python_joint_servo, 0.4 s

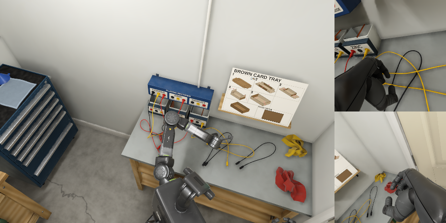R joints 147 89 -97 124 -77 54 -93, 425 -262 371, 31 85 -42, 94 -35 -1, 9, tips 17 29 106, 18 64 108, 6 43 74, -10 40 66, -22 39 59. L joints 125 56 -121 116 -114 87 -42, 511 317 75, 25 -18 -95, -30 -95 10, 9, tips 17 -30 107, 18 -64 108, 7 -44 74, -10 -41 66, -21 -39 59. Torso joints 198. Base. Camera -163 -286 1602, 25 53 -81, 90 -44 -1
right.servo_j([2.561, 1.560, -1.690, 2.156, -1.350, 0.950, -1.620])
right.gripper.move(0.009)
right.move_thumb(0.017, 0.029, 0.106)
right.move_index(0.018, 0.064, 0.108)
right.move_middle(0.006, 0.043, 0.074)
right.move_ring(-0.010, 0.040, 0.066)
right.move_little(-0.022, 0.039, 0.059)
left.servo_j([2.189, 0.984, -2.107, 2.027, -1.988, 1.512, -0.730])
left.gripper.move(0.009)
left.move_thumb(0.017, -0.030, 0.107)
left.move_index(0.018, -0.064, 0.108)
left.move_middle(0.007, -0.044, 0.074)
left.move_ring(-0.010, -0.041, 0.066)
left.move_little(-0.021, -0.039, 0.059)
torso.move(0.198)
base.move(0.000, 0.000, 0.000)

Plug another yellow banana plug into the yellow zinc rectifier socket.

right.servo_j([2.565, 1.557, -1.686, 2.154, -1.348, 0.955, -1.618])
right.move_index(0.018, 0.065, 0.108)
right.move_middle(0.006, 0.044, 0.074)
left.servo_j([2.188, 1.253, -2.165, 2.199, -2.218, 1.330, -1.198])
left.gripper.move(0.010)
left.move_thumb(0.018, -0.029, 0.106)
left.move_index(0.017, -0.064, 0.108)
left.move_middle(0.006, -0.044, 0.074)
left.move_ring(-0.010, -0.041, 0.067)
torso.move(0.196)
